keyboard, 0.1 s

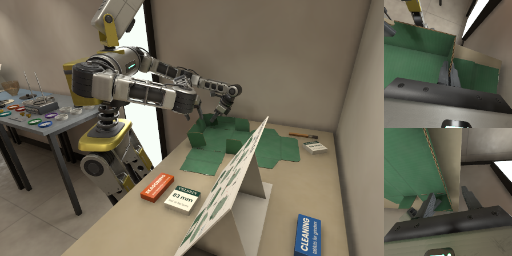R -6 447 1053, 26 94 23, -92 18 34, 64. L 92 495 1123, -52 83 19, 35 0 94, 2. Base. Camera 548, -2 43 90, 100 4 0

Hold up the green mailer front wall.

R> d5 f16 w1 x14 L> d1 x2
